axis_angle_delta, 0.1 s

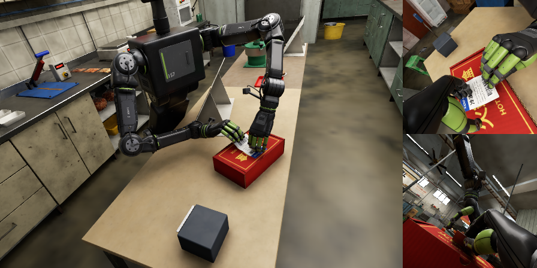R 426 36 886, 85 30 -43, 41 15 90, 0, tips 15 42 124, 20 53 125, 5 51 125, -12 48 120, -28 50 109. L 493 66 880, -11 20 -97, -22 95 22, 56, tips 15 -10 124, 21 -81 125, 4 -82 125, -12 -83 121, -27 -85 110. Base. Camera 990 -511 1455, -70 44 -56, 61 78 -14

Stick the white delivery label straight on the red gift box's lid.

right position: 0.0 0.0 0.1; rotation: 0.84 -0.35 0.41 0.1; thumb: 0.0 1.3 -0.5; index: 0.0 -0.9 -0.3; middle: 0.0 -0.7 -0.4; ring: 0.0 0.0 0.0
left position: -0.2 0.2 -0.8; rotation: 0.89 0.44 -0.14 0.5; gripper: 5.8; thumb: 0.0 0.0 0.0; index: 0.0 -0.2 0.0; middle: 0.0 -0.1 0.0; ring: 0.0 0.0 0.0; little: 0.0 0.0 0.0
base: 0.0 0.0 0.0
